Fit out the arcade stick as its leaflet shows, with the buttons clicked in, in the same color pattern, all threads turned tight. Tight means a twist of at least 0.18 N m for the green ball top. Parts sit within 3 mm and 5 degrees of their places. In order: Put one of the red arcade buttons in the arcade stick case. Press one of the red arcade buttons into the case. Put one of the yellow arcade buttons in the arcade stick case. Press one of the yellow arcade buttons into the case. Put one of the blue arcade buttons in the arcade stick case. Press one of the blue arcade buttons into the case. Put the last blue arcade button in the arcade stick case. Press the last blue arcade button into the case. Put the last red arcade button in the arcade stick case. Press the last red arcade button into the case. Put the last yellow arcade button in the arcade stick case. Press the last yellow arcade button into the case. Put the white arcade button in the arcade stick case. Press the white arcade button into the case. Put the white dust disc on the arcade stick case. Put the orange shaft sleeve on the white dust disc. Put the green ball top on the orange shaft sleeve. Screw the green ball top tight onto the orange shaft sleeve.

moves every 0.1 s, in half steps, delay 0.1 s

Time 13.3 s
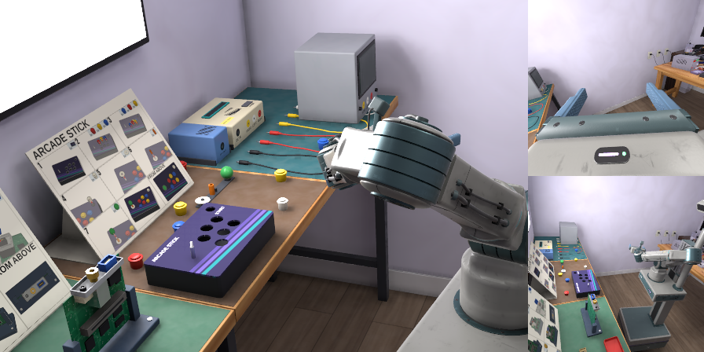C526 R566638573576507564565499424110e535598456

hold
B501500497
B505500490
B510500479
B515500467
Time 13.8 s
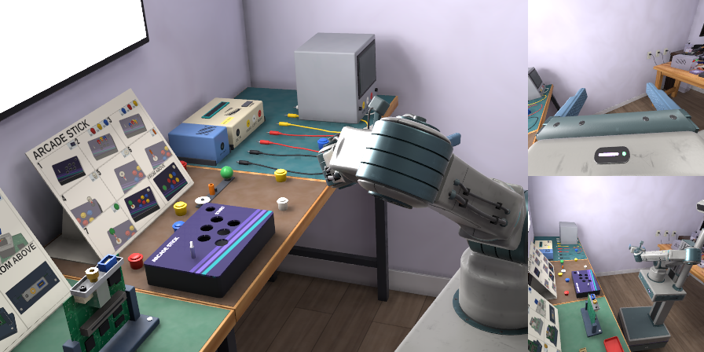C526 R566638574577507563564499423110e534598457

B520499457
R501500502 B524499448
B528498440
B532498433
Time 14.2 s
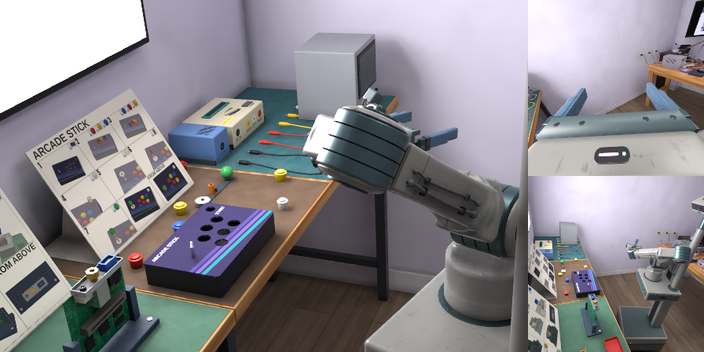C526 R568638583584507553554499416110e524598469

B535498426
R501500502 B537497422
B539497417
B540497414
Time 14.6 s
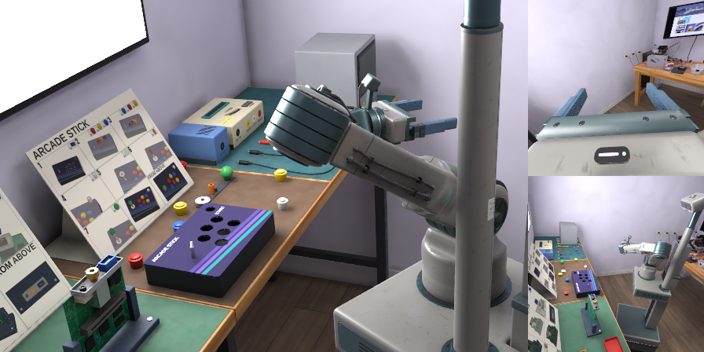C526 R575638596594507534534499406110e507598494

B541497414
B541496413
B540497416
B539497420
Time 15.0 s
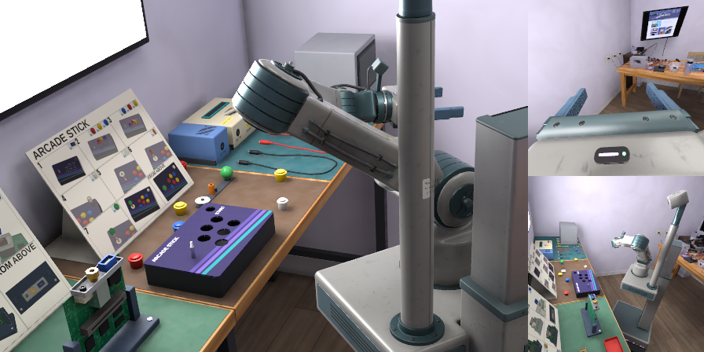C526 R585638610599507510511499401110e495598527

B536497425
B534497428
B530498436
B527498446
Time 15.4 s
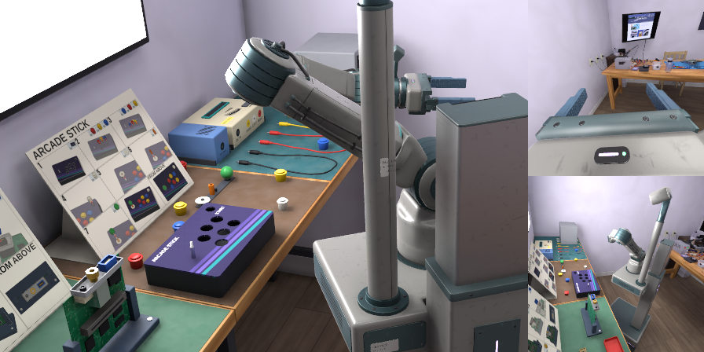C526 R596638620599507489489499401110e490598559

B523498454
B518499462
R500500500 B513499473
R499500498 B508499483
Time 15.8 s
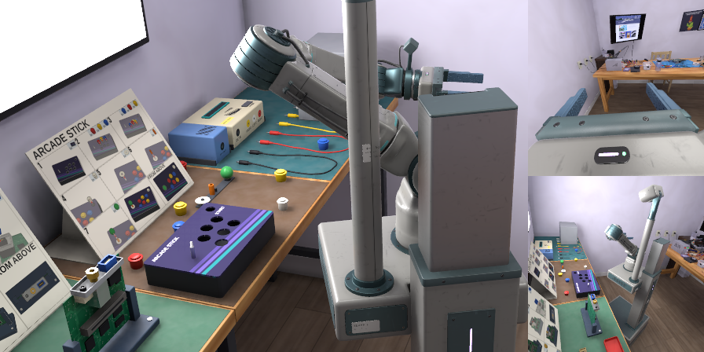C526 R605638625597507476476499403110e492598582

hold
hold
hold
hold
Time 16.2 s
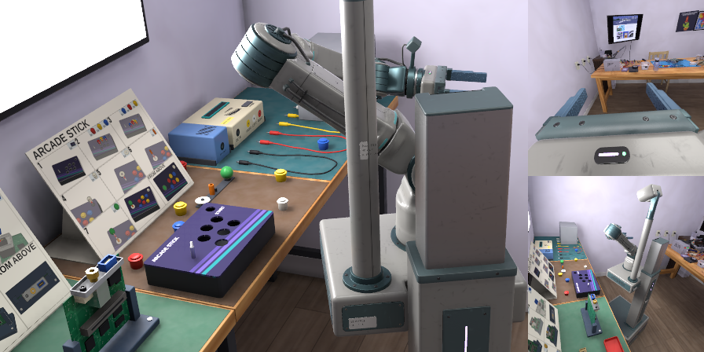C526 R605638625597507475475499403110e492598583

hold
hold
B500500500
R499502503499498503500
R497506508498496505500
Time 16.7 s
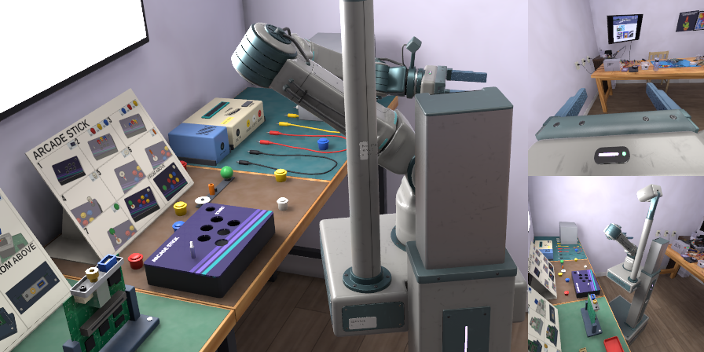C526 R605638626597507475475499403110e492598583

R493512519498490510500
R487520528496484515500e516478477
R480526536492478521500e525468468
R473532546491474527500e534460464
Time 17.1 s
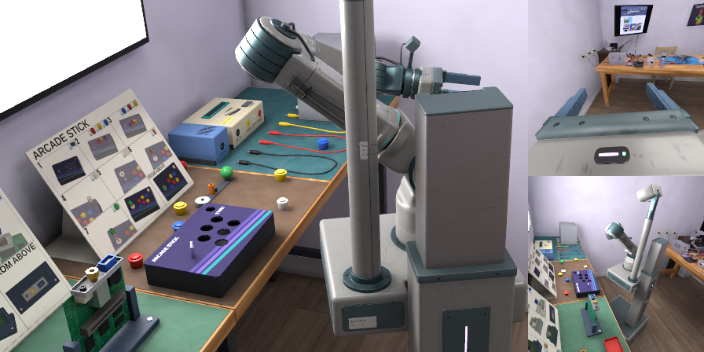C526 R603641630597515483483495402110e494595581

R464536555489468532500e545452459
R452542561488462535500e554448456
R438544565487456537500e565442455
R422548568483452539500e577440461
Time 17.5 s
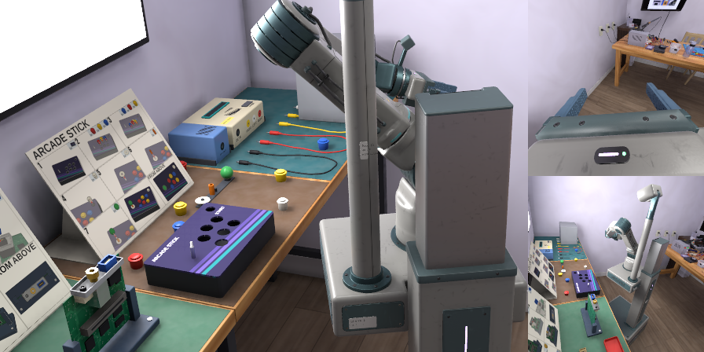C526 R593650643592539507513485402110e506583571

R407548569481446540500e587440465
R390548566480442541500e595442472
R376544560480436541500e603444484
R361540553479432539500e609446496
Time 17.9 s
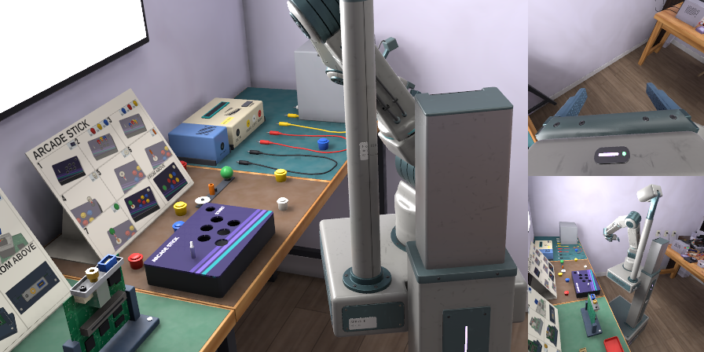C526 R571660656569564532555482418110e524571565

R349534541479428535500
R341528530481424529500
R337520516484420521500e607466538
R337516503487416515500e601474554
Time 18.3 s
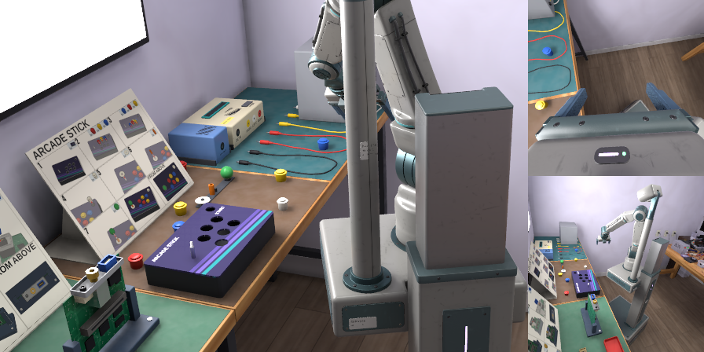C526 R544665662537580548587487453110e540564567

R337512489491414509500e591482565
R339510475494414505500e575490573
R341506461498416505500e558498579
R347504449501418506500
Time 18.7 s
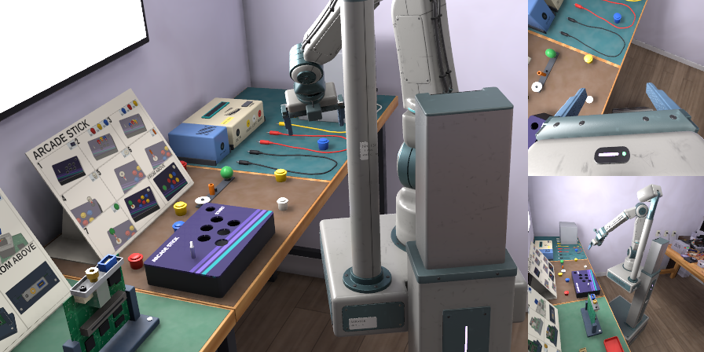C526 R511667658502584554599491511110e558561579

R352506436503420505500e530510585
R361504427503426507500e517516583
R373502419503432510500e507518579
R387500412501436511500e497518572
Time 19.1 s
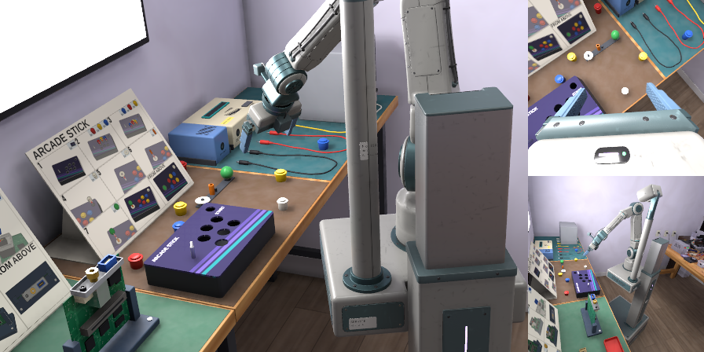C526 R479667642467582546576495564110e565563600

R400498412501442511500e492520566
R416498416501450511500e486522558
R430498423501456511500e484522550
R443498432501464511500e484518541
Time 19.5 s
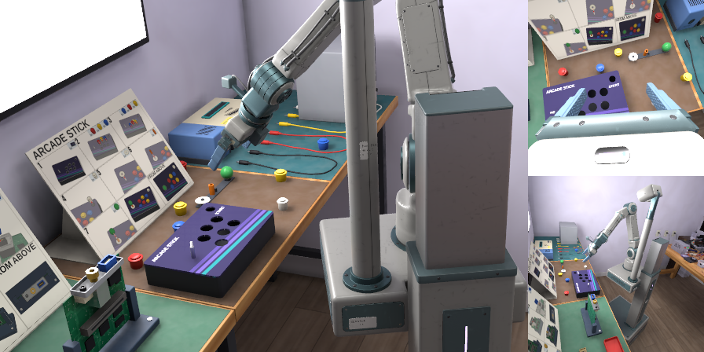C526 R463667627449580533552498586110e564566610

R457496443502472508500e485516534
R470498457500478504500
R482498471499486503500
R492500488499494503500
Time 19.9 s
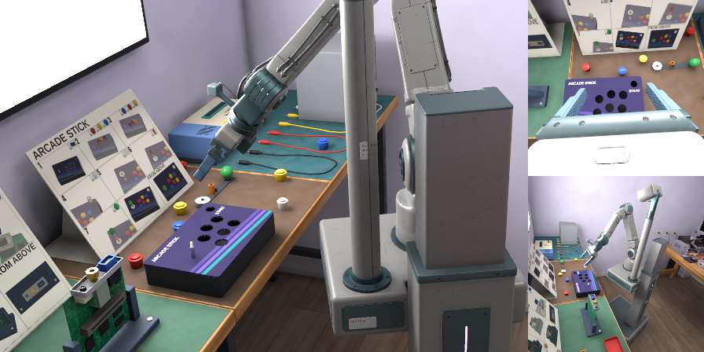C526 R455667616440577522535500594110e560570617

hold
R500500500
hold
hold
R484510494499498498460
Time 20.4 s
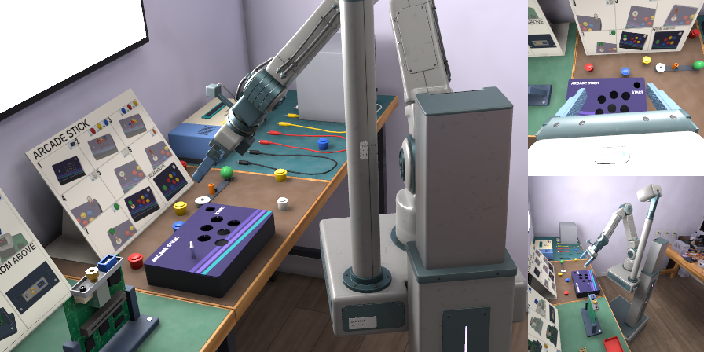C526 R454667615439577521533500594110e560570618

R464524489499496498460
R435544480500492496462
R418556473499490494500
R405566468498488492500e384576558
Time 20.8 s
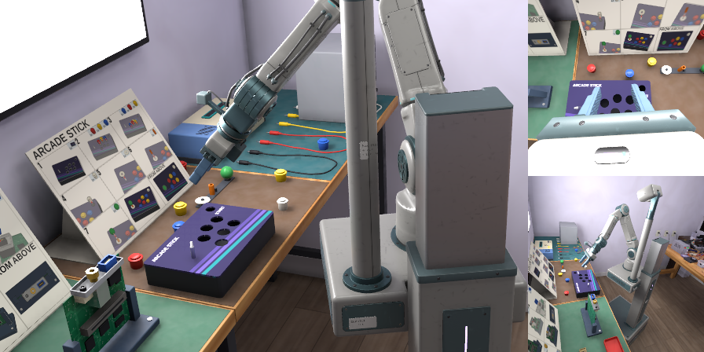C526 R445673613440578519530500595051e545577626

R398570467498488492500e381584548
R395572466498488492500e382588532
R397570465498488492500e388586516
R404564466499488494500
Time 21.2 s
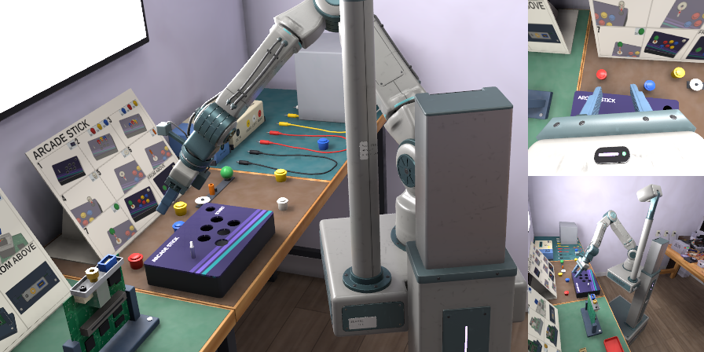C526 R427685607443581514523500597051e527590633

R415558472498490496500
R442552481499492498500
R469544491499496498500
R488528497
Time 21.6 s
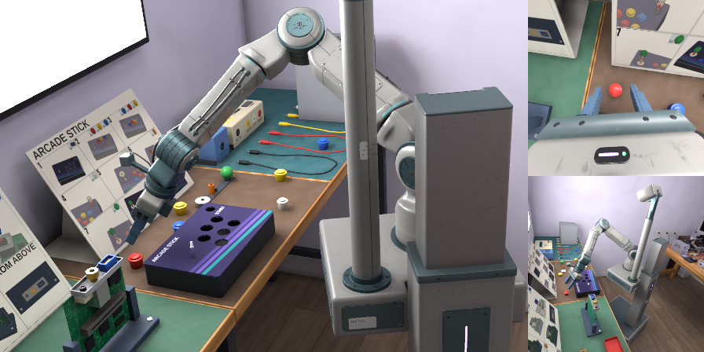C526 R411698601446584509516500599051e510605633

R496516500
R500508500
hold
hold
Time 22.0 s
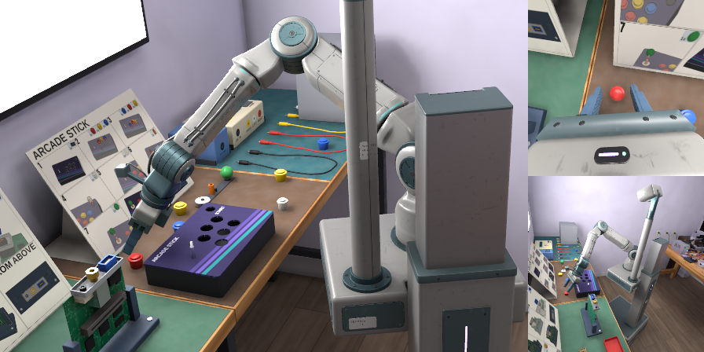C526 R409702600446584508515500599051e507608632

hold
R501518502
R499538503e488526508
R499544503e486532509
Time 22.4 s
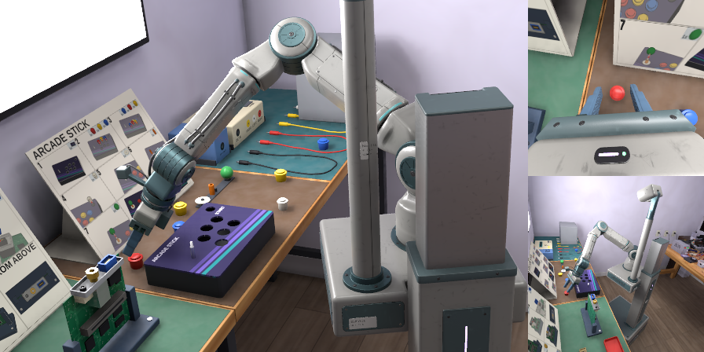C526 R409706601446584508515500599051e506611633

R498536501
R499518498
R501508497500500500473
hold
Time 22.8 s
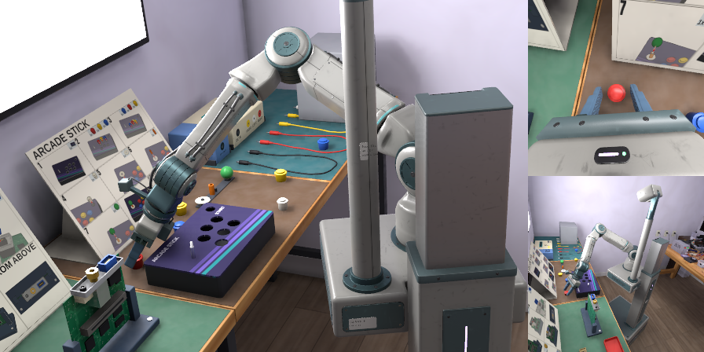C526 R409711601446584508515500599051e504614634

R501502502
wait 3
R500500500500500500490
hold
hold
R500480500
R503456501
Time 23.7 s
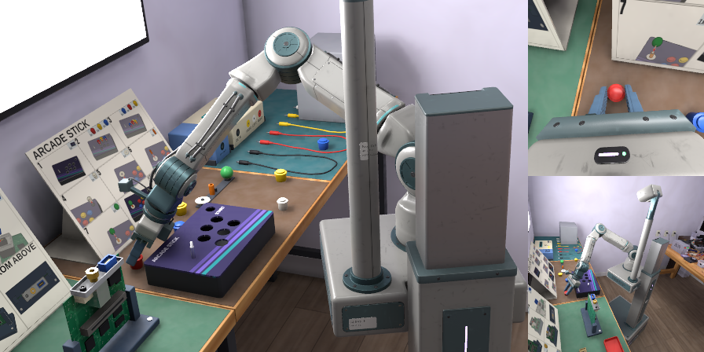C526 R409711601446584508515500599032e504614634

R513428500
R531414501500502500500e546440498
R563422503e565430502
R595440503500504500500e579426502
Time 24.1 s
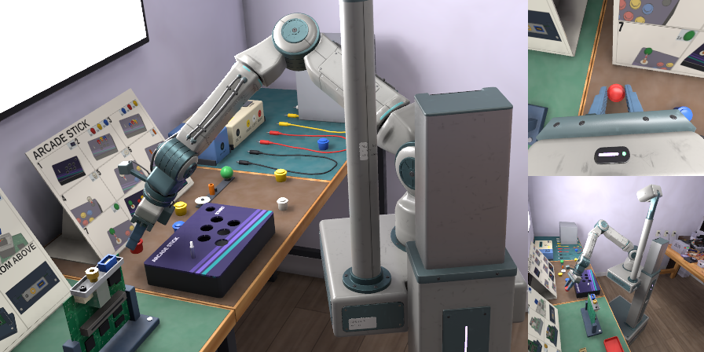C526 R411699601446584509516500599032e510605633

R614464503500506500500e586428499
R621482502500506500500e584436495
R614496503499504498500e575448495
R599502503499504498500e563460497
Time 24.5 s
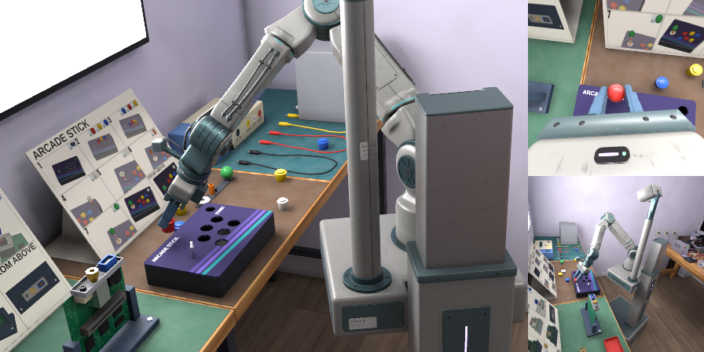C526 R436690602446583511519499598032e530588632

R567516501
R538528500
R513528500
R504518500
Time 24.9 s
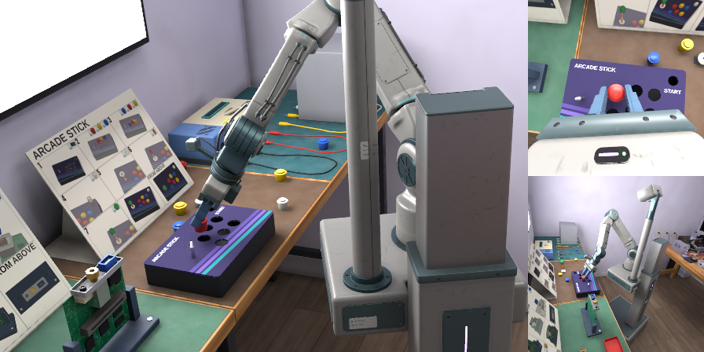C526 R447692602447584512521500598032e535587633

R502508499
hold
hold
hold
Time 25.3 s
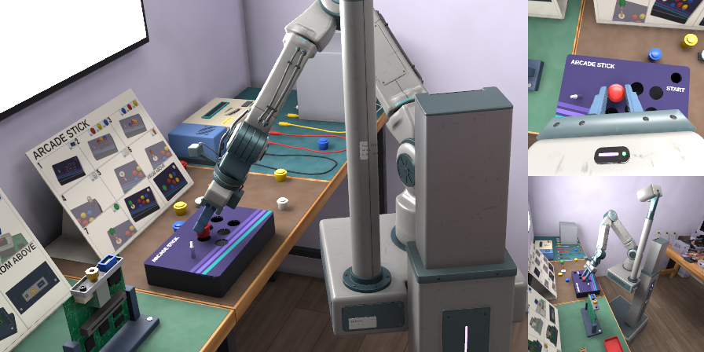C526 R448695602447584512521500598032e534588634

R500502500
R501506502500502500500
R501508502
R500510500
R502512499
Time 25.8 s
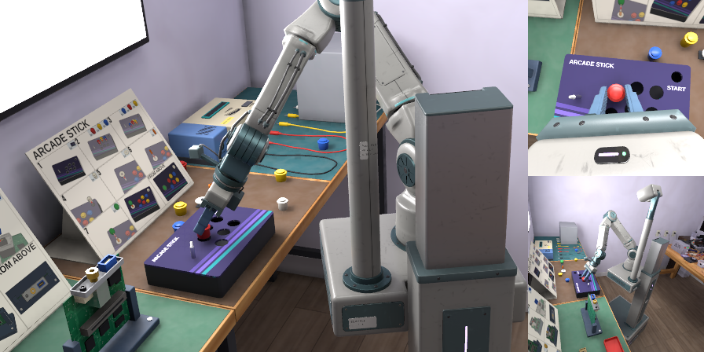C526 R448696602447584512522500598032e533589635

R500512500
R500512500
R500512500
R502512499
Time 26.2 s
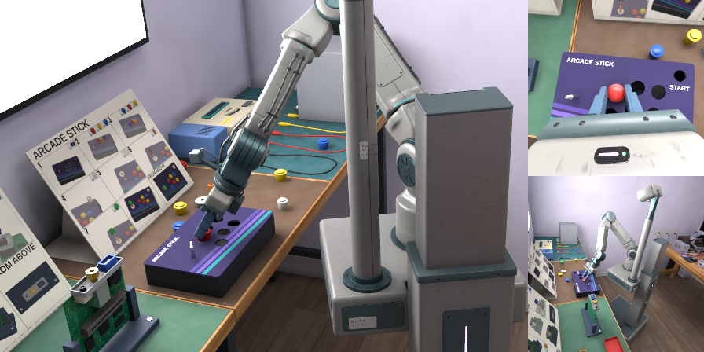C526 R448699602447584512522500598031e531591636

R502512499
R500510500500500500510
R500506500500500500508
hold
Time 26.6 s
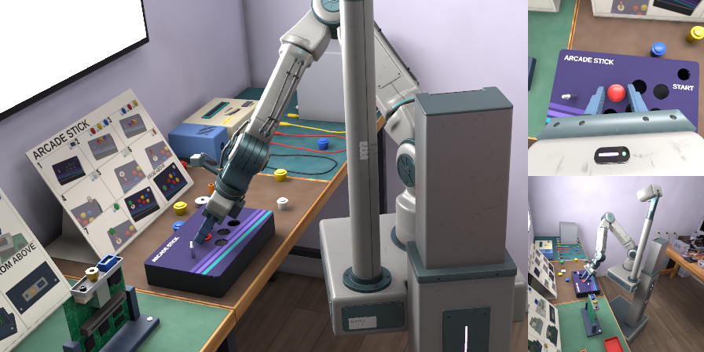C526 R448701602447584512522500598041e530593638

hold
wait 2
R498484501
R494470501
R494474501
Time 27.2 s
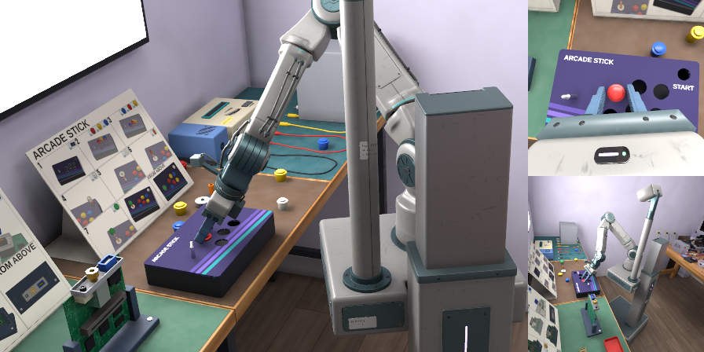C526 R448699602447584512522500598039e531591636

R498492501
hold
R502502499500500500473
hold
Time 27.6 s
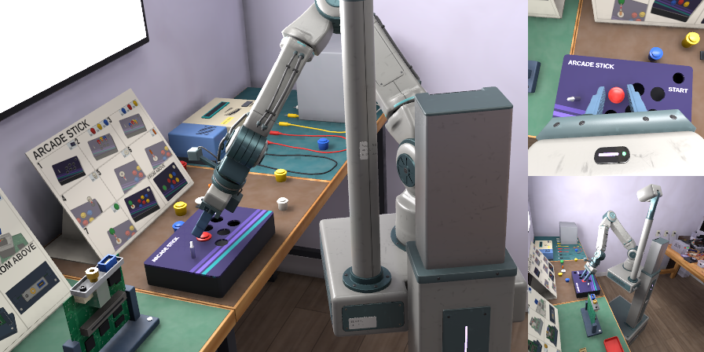C526 R447697603447584512522500598039e532590635

R500500500
hold
R500500500
R500508500
R500518500
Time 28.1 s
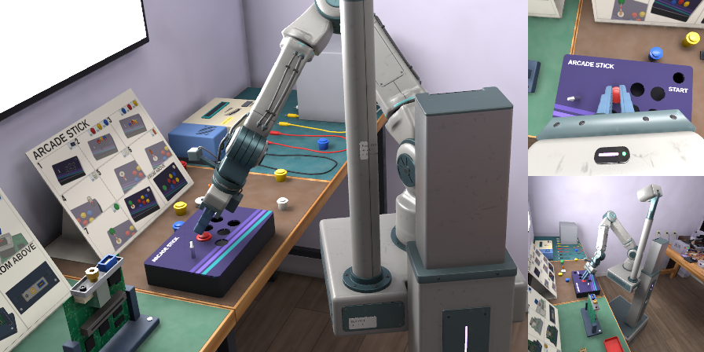C526 R447697602447584512522500598012e532590635

R500522500
R502520499
hold
hold
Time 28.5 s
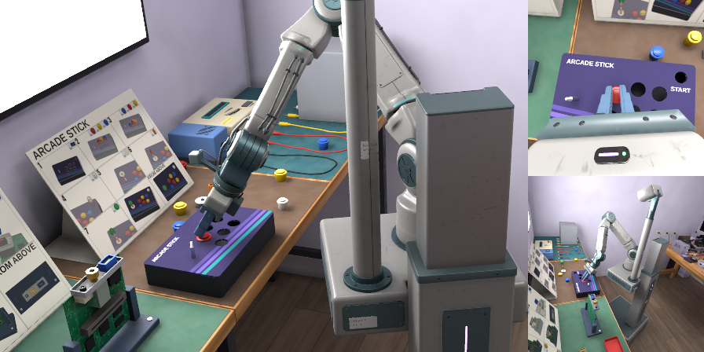C526 R447699602446583513522499598012e530592637

R501498502
R497478508498500496539
R488460535500506500500e532472487
R478454566499510503500e535478494
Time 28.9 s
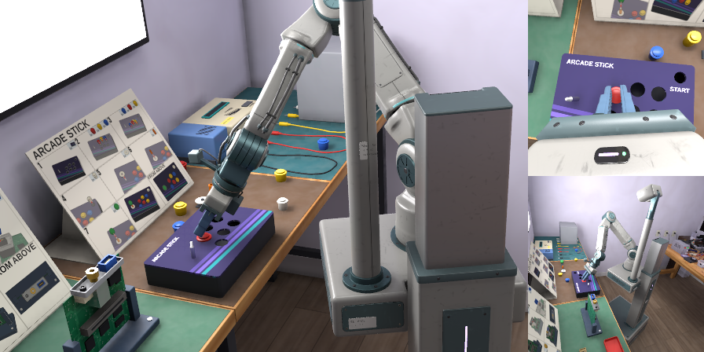C526 R447696604447584512522500598046e533589634

R467476598499516503500e523498511
R459498613502518504500e506518526
R458512620502520504500e495534536
R459514622502520504500e492536535
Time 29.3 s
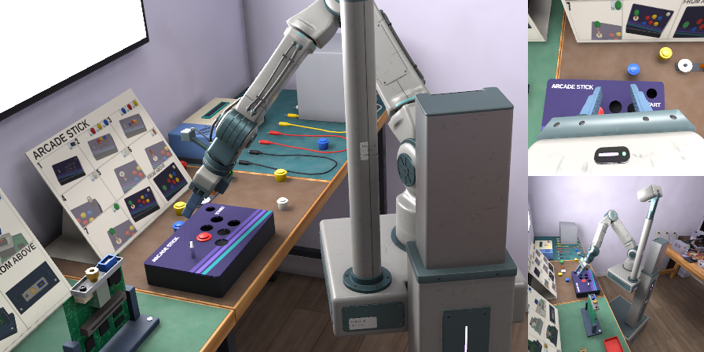C526 R441692620447583517531500595051e536589637

R460514621503520505500e491538531
R460514619503518505500e488542530
R461514609502516504500e486540527
R468516595502516504500e483538524
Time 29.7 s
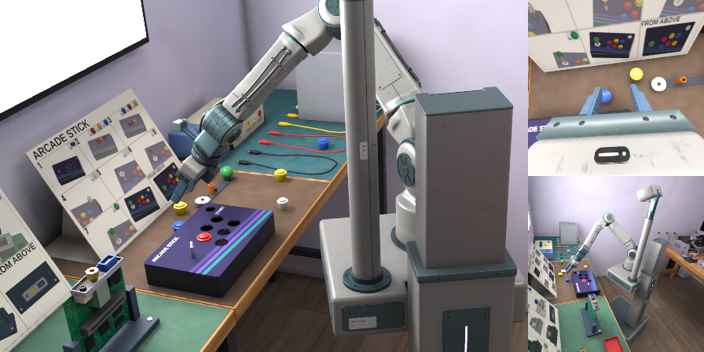C526 R431695648447581526545500589051e533599645

R479522563e484534519
R488528535503506501500e485532516
R495526513e489522510
R497518504
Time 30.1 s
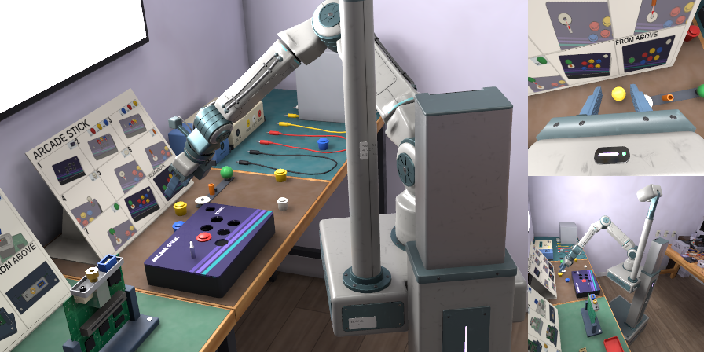C526 R427700659448580530550500586051e531604648

hold
hold
hold
hold
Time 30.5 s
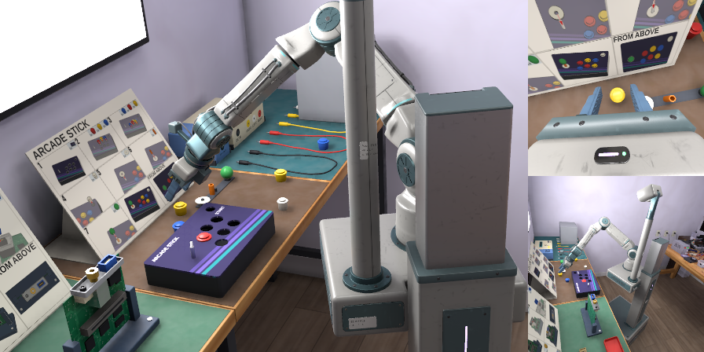C526 R427702659448580531551500586051e530606648

hold
R501518502
R501538502
R501544502
R500534500
R502518499
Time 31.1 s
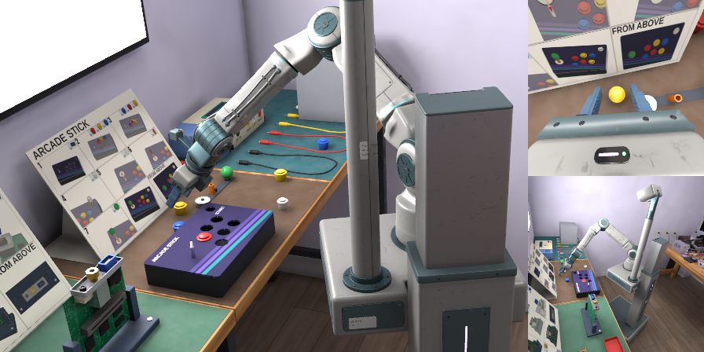C526 R427708660448580530551500586051e528609650

R500508500501500502475
hold
R500502500
hold
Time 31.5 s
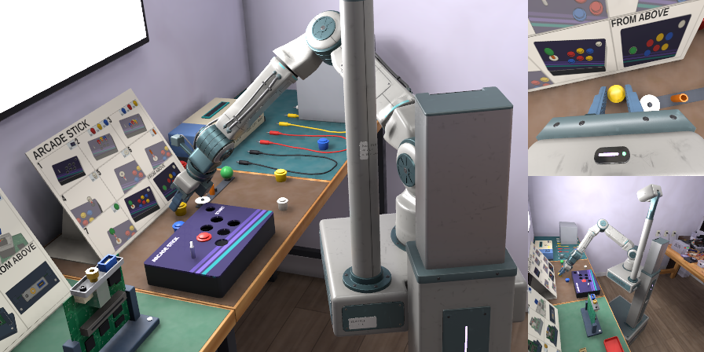C526 R427710660448579531551500586032e528611651

hold
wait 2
R502478499
R504452494
R512424474e525442474
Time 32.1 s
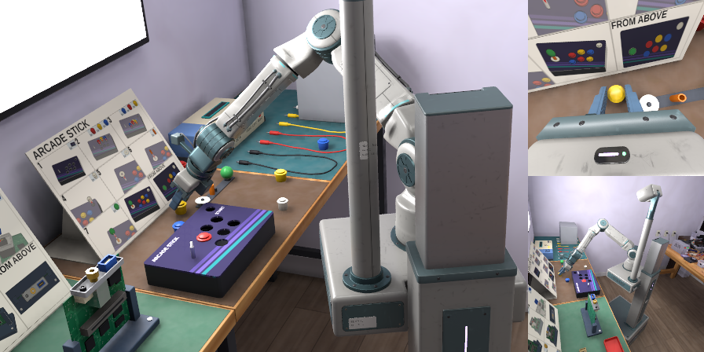C526 R427706659448579531551500586032e529608649

R526416448e533432467
R539434415499498498500e533430462
R552458391499496498500e525438459
R557478378499496498500e519448460
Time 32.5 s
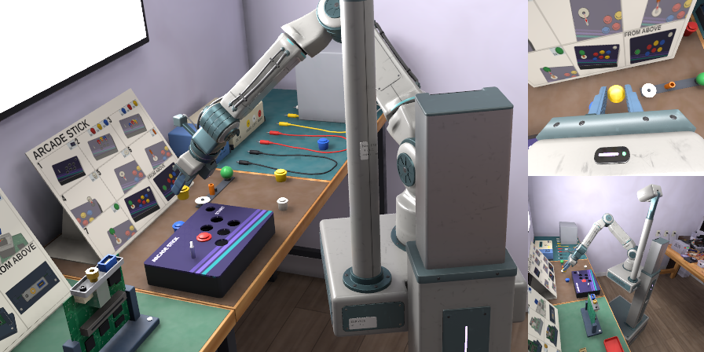C526 R433694647448580530550500587032e534598644

R558482377500496500500e514454460
R554486381500496500500
R548492393500496500500
R535510421
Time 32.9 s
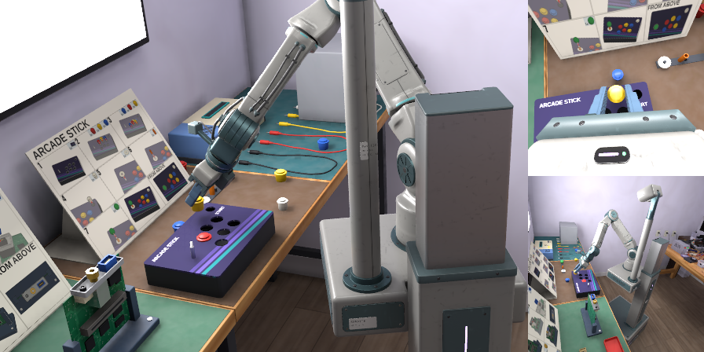C526 R445690620447579529547500588032e537586634

R521524452
R510528480497498499500
R503522492
R501510497
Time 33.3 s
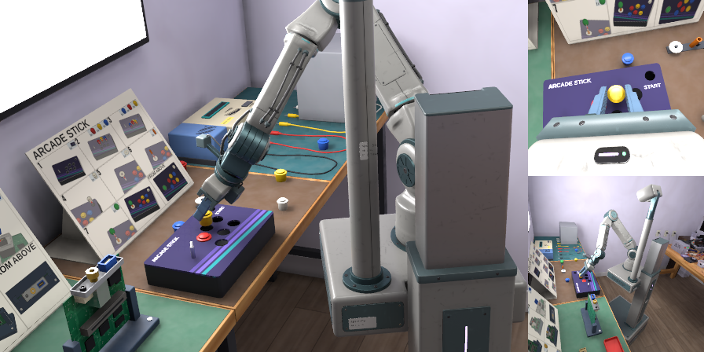C526 R448694614447580528546500589032e534587634

R500504500
hold
hold
R500502500
R498506501
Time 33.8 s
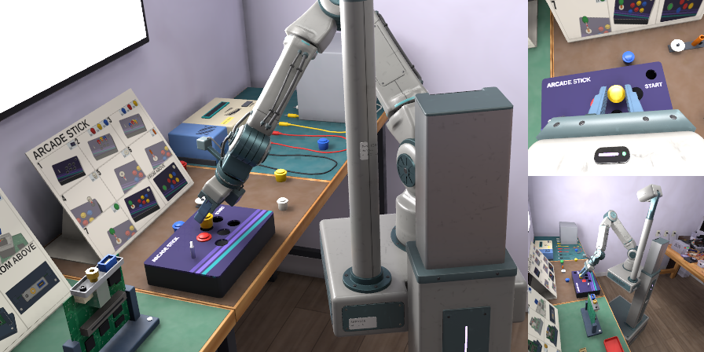C526 R448695614447580527546500589032e533589635

R498508501
R498510501
R500510500
R502512499
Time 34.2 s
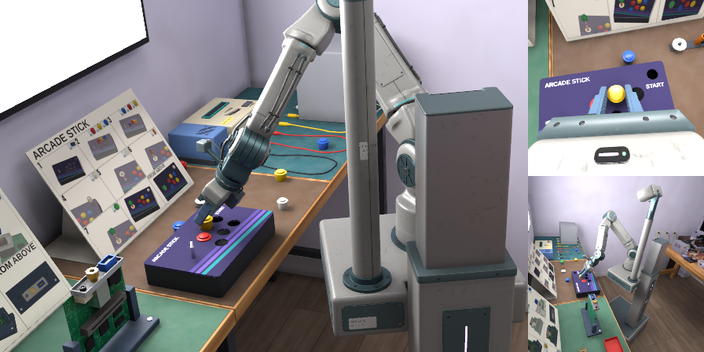C526 R448697614446580527546500589032e532590635

R503512501
R500512500
R500510500
R500510500
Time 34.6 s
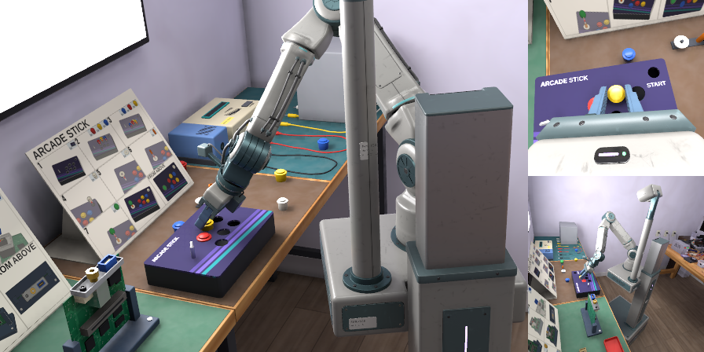C526 R448699614447580528546500589032e531592637

R500508500500500500510
R500504500500500500507
hold
hold
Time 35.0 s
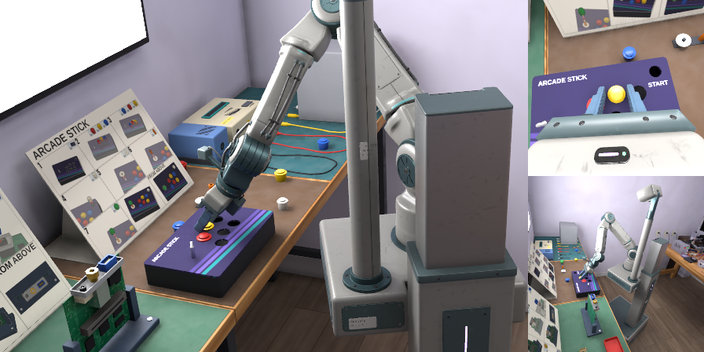C526 R448700614447580527546500589039e530593638

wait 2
R500484500
R498472501e515482489
R498476501
hold
